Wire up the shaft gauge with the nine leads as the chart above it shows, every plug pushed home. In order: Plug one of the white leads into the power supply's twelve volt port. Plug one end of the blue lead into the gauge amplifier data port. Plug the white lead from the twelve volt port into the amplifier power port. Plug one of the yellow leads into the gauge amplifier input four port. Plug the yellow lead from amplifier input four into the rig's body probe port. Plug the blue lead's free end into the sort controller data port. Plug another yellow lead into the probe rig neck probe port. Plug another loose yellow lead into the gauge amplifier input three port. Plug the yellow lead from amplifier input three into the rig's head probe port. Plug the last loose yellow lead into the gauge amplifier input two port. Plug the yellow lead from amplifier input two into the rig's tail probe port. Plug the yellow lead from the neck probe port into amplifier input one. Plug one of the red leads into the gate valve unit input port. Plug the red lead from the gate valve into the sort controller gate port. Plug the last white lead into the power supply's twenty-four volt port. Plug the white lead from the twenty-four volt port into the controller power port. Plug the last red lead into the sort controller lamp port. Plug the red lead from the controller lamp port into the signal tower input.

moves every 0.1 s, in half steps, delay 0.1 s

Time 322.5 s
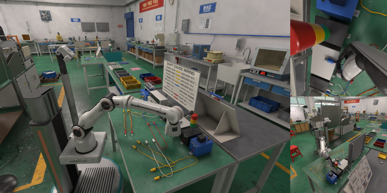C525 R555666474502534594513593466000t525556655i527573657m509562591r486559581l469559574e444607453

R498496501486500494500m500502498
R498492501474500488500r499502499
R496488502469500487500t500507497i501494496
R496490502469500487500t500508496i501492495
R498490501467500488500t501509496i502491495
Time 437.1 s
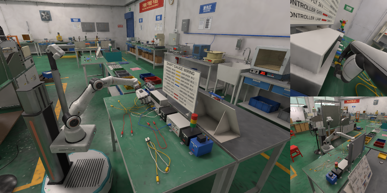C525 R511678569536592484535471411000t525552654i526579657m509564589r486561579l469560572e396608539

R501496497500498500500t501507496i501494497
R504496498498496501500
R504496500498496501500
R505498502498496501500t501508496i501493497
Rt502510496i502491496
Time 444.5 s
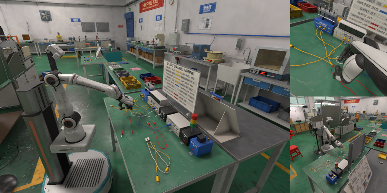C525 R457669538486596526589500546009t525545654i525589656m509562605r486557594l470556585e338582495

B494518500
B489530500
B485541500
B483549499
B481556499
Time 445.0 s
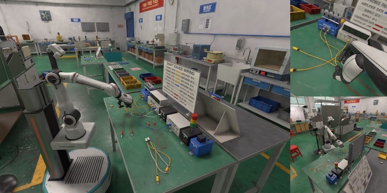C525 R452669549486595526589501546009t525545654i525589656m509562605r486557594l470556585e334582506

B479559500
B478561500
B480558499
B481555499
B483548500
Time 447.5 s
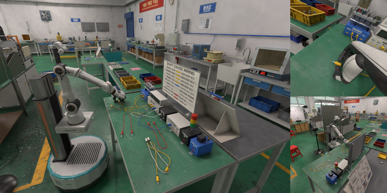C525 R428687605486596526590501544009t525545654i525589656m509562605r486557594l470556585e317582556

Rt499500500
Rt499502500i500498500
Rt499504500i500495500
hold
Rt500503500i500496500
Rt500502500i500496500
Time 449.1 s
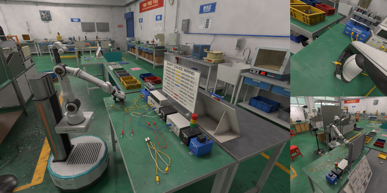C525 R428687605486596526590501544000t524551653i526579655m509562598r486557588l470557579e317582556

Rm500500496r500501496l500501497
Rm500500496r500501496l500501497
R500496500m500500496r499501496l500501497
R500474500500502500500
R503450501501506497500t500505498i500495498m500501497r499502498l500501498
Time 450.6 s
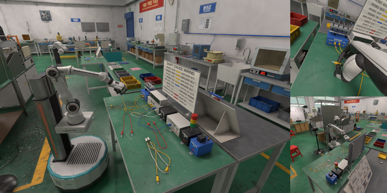C525 R438661611511595529599489496000t525552654i526579656m509563589r486561580l469560572e305584548

R528474520499530494500
R534476523498534492500
R543480528498538492500
R552488537497542490500
R559502542496548488500
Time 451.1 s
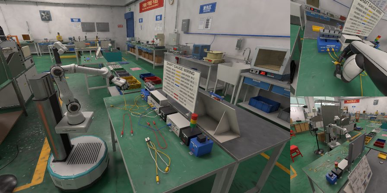C525 R448654617526594522592483465000t525552654i526579657m509563589r486561580l469560572e319582553

R562518543495550489500
R558530540493548490500
R549546536491548491500
R540556531491548491500
R536560527492546493500
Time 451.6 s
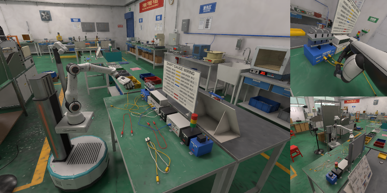C525 R464661627540592501566472430000t525552654i526579657m509563589r486561580l469560572e345586578

R534560523493544495500
R533558521491542496500
R535550521491536496500
R534542519494528496500
R529532512497516499500
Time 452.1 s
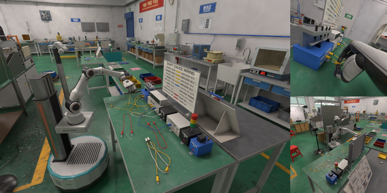C525 R474675633542588479534463413000t525552654i526579657m509563589r486561580l469560572e365605601

R519518506498506501500
R510506502
Rt502511495i502489495r500500499
R498498496502498499500t501507497i501493497m500501499
R496498497t501505497i501495497
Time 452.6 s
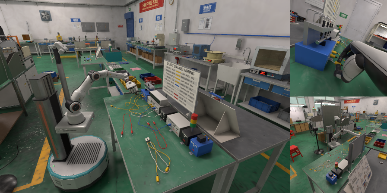C525 R478678634540588475529462412000t525552654i526579657m509563589r486561580l469560572e369609604

hold
hold
Rt501506498
R503496501503502501500
R511492504508502503500
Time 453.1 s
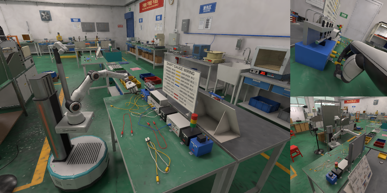C525 R478678634541588476530463412000t525551654i527580657m509564588r486561579l469560572e369609604

R516492505511502504500
R515494504t501507497i501493497
R511498504t501508496i501492496m500500501
R508498503t501508497
R507496501t501506498i500494497
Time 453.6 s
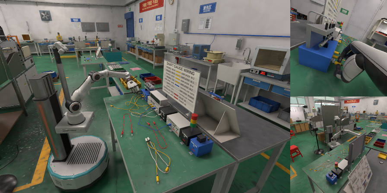C525 R482678636539590480529468410000t525552654i526579657m509564589r486561579l469560572e371611605

R505498502
R503498501
hold
hold
hold
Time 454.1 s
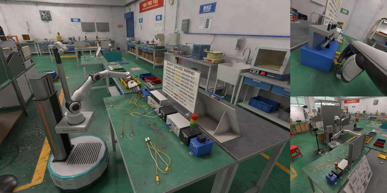C525 R483678637539590480529468410000t525552655i526579657m509564589r486561579l469560572e372612605

R499498498
R499498498500498500500t501507497i501494497
R502498499498494501500
R504496500496490500500
R504498500496488500500
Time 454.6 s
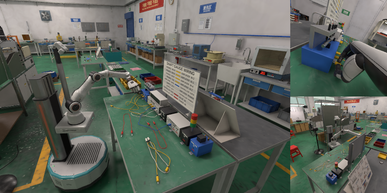C525 R484678637539590480533466412000t524552655i526579657m509564589r486561579l469560572e371611605

R504498500496490502500t502508496i502492496
R505498502t502510495i502490495
Rt502511494i502489494
R503498501t502513494i502488493
Rt503514493i503486492
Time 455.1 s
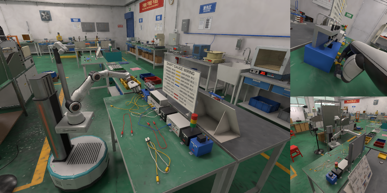C525 R485678637539590480537465414000t524552654i526579657m509564589r486561579l469560572e371611604

Rt503515492
R503498501
R506498504i502485492
R507498505
R510498506
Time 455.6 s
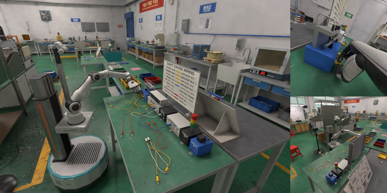C525 R485678637539590480537465414000t524553654i526579657m509564589r486561579l469560572e371611605

R512498505
R512498505
R512498505
hold
hold
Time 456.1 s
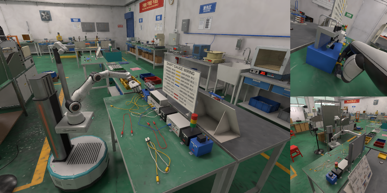C525 R487678638539590480537465414000t523553654i526579657m509564589r486561579l469560572e373613605

R500498500
R496498497500500500500t503511495i502489494
R496498497t501504498i501496498
Rt499500500i500501500
Rt499499500
Rt500498500i500502500
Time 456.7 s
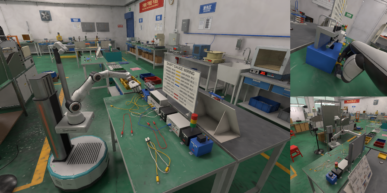C525 R487678638539590480537465414000t523552654i526581657m509564589r486561579l469560572e372612605

Rt500497500i500502500
Rt500493500i499507499m500499502r500499502l500499502
Rt500493500i498509499m500499508l500500504
Rt501496500i499506500m500499508r500497509l500498505
Ri500502500m500500509r500498506l501497508
R496494497i500499500m499499508l501498505
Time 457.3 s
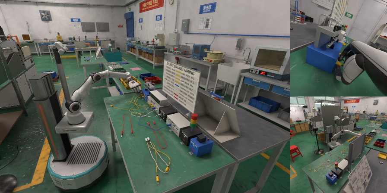C525 R486678638539590480537465414011t524544654i525590656m509563597r486558585l468558577e372612605

R484476499m499500503r500498505l501500504
R470458497502502499500i500499500m500500503l501500502
R464442482505510497500m500500503l501500502
R467440461510518497500m500500503r500500502l500499502
R478462444519530497500m500500502r500501502l500499502
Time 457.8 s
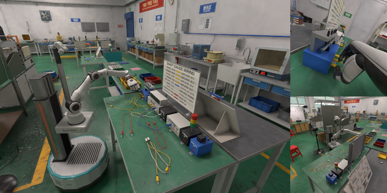C525 R481669636540590481532467411010t524545654i525589656m509562604r486556591l470556583e367606601

R490486436522540495500m500500501
R496500435522544495500
R495498433521544494500
R494494434521546494500l501500500
R489492438520546495500
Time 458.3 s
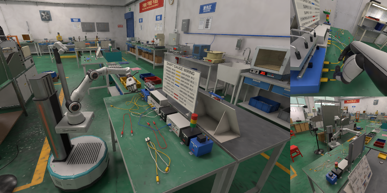C525 R478665619539591485496486401010t524545654i525589656m509562605r486557593l469556584e370604595

R488488441517548494500
R487486444517548494500
R485488447518546496500
R483490448518546496500
R482494451517548494500
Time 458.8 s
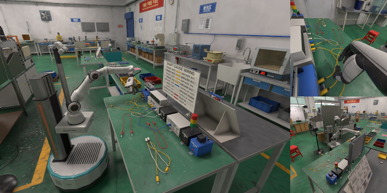C525 R475662605539591485454505412010t524545654i525589656m509562605r486557593l470556584e374604589

R481502454516548496500
R479510459514548497500
R478516462514548497500
R477518462513550498500
R478516464511548499500
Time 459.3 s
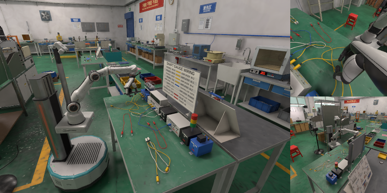C525 R469664594536591480420519443010t524545654i525589656m509562605r486557593l470556584e378604583

R477514467512548501500
R476514470512550501500
R475512472510548502500
R477510476510546502500
R479506481508542503500
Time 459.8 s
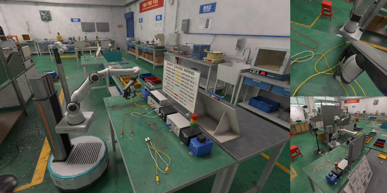C525 R463668586526593475404522482010t524545654i525589656m509562605r486557593l470556584e380604578

R483502484506534504500
R487502488506524504500
R491500491504516503500
R494498496
R497498499500502500500
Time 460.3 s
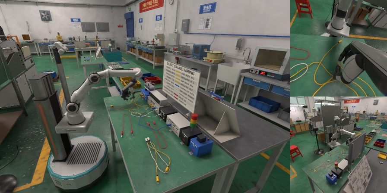C525 R459670583516595473403520513010t524545654i525589656m509562605r486557593l470556584e382604573

hold
hold
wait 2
B500499500
B502495500
B504489500
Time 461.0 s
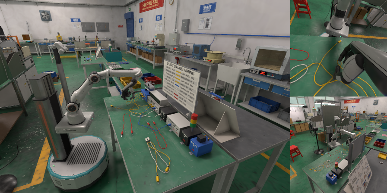C525 R459669582516595473403520513010t524545654i525589656m509562605r486557593l470556584e382604573

B506484500
B508478500
B510473500
B511468500
B513463500
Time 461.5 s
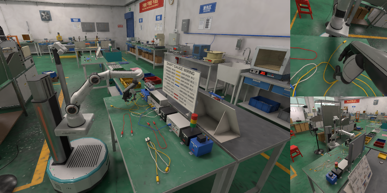C525 R464670570516595473403520513010t524545654i525589656m509562605r486557593l470556584e387604560

B514459500
B516454499
B518449499
B519446500
B521442500
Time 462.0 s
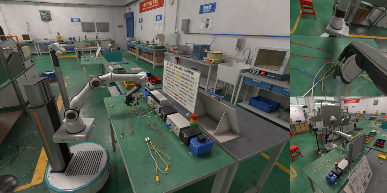C525 R473670547516595473403520513010t524545654i525589656m509562605r486557593l470556584e395604541

B521441500
R497498499 B522437500
B523436499
B524432499
B524431500
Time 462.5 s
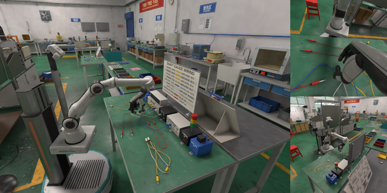C525 R488669510516595473403520513010t524545654i525589656m509562605r486557593l470556584e411604500

B524431500
B525431500
B525431500
B525431499
B524432499
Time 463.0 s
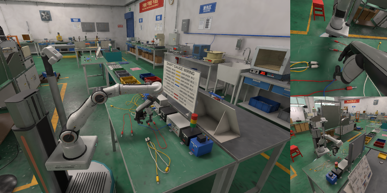C525 R504670472516595473403520513010t524545654i525589656m509562605r486557593l470556584e426604463

B523434500
B523434500
B522439499
B521440500
B520443500
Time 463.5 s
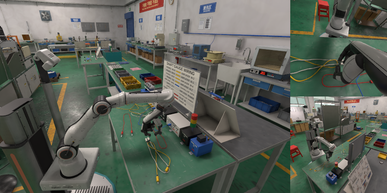C525 R517670438516595473403520513010t524545654i525589656m509562605r486557593l470556584e440604429

B519446500
B517451499
B516454500
B515459500
B513464500
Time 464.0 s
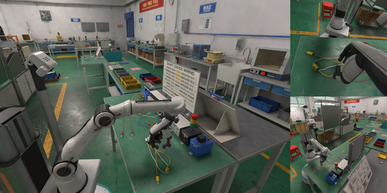C525 R527669413516595473403520514010t524545654i525589656m509562605r486557593l470556584e449604407

B511469500
B509474500
B508479500
B506484500
B503490500
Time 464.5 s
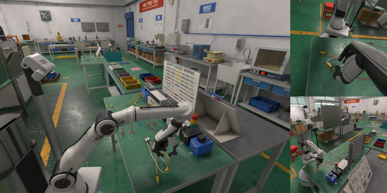C525 R533670398516595473403520514010t524545654i525589656m509562605r486557593l470556584e456604389

B501495500
hold
hold
R499508494499508503500
R499518489499518507500
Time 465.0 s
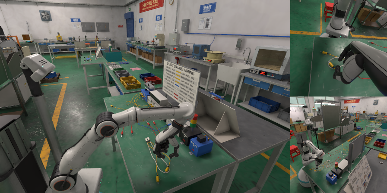C525 R533670397515595472403520516010t524545654i525589656m509562605r486557593l470556584e457605388

R503528483501528511500
R503532483502534513500
R502538481502534513500
R501540484501530511500
R501538488501518506500
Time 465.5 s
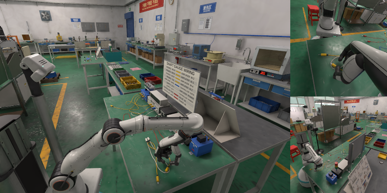C525 R533679393497596471409510541010t524545654i525589656m509562605r486557593l470556584e464611385

R499530494
R499522498
R499516498
R499510498
R497504499
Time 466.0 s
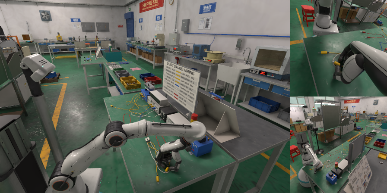C525 R533686392494596471411508545010t524545654i525589656m509562605r486557593l470556584e467614384

hold
Rt500502500i500498500
Rt500504500i500495500
hold
Rt500503500i501495500
Rt500503500i501495500
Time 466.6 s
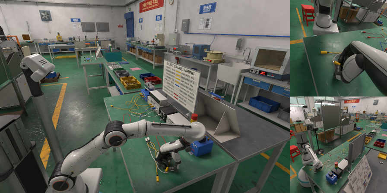C525 R533687392494596472411508545004t524548654i525585657m509562605r486557593l470556584e467614384

Ri501495500
Rt500503500i500495500
Rt500503500i499500500
R499500498t500502499i500497498
Rt501507497i502492496m500500496r500501497l500500497
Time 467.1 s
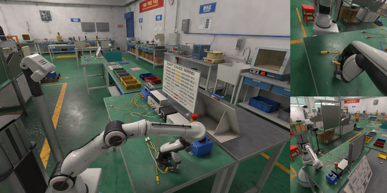C525 R533686392494596472411508545000t524550655i526581657m509562605r486557593l470556584e467614383

Rt501511495i502487494r500500496l501500496
Rt501512494i502488494m500500495r500500496
Rm500500495r500500496l501501496
Rt501512495i502488494r499500496
Rm500500496r499500496l501501497
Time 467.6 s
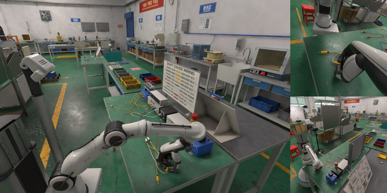C525 R533687392494596472411508545000t524551654i526578656m509562598r486557588l470556579e467614383

Rm500500496r500501496l500501497
Rt501513494m500500496r500501496l500501497
Rm500500496r500501496l500501497
Rm500500496r499501497l500501497
R497496499
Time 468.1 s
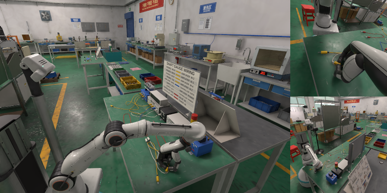C525 R533687392494596472411508545000t524551654i526578657m509562593r486558583l470558575e467614383

R493478504500496496500m500501497r500502498l500501498
R487454511500488491500
R479428520498474487500
R472420525495462485500t502513494m500501500r499502499
R472428525493452486500
